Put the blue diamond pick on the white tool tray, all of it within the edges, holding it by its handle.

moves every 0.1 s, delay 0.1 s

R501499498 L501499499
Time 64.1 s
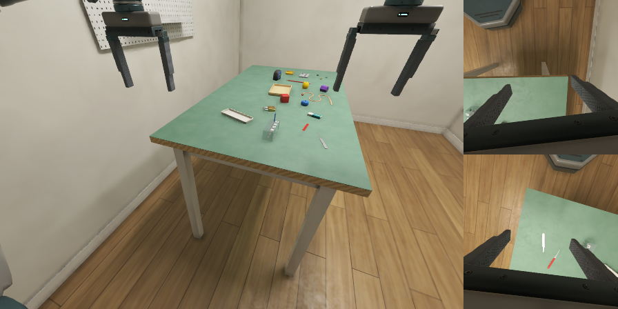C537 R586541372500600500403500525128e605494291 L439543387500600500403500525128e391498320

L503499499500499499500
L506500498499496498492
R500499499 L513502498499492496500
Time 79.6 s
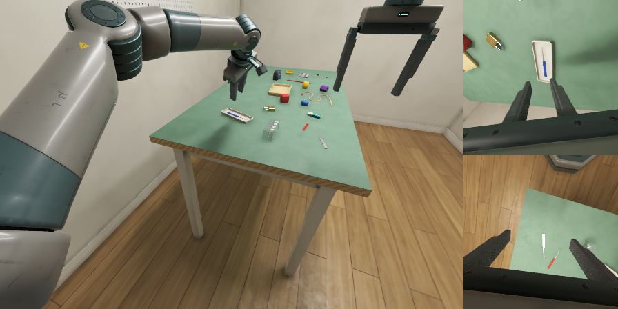C537 R586541372500600500403500525128e605493290 L504567440494582557440542432040e445510343

done
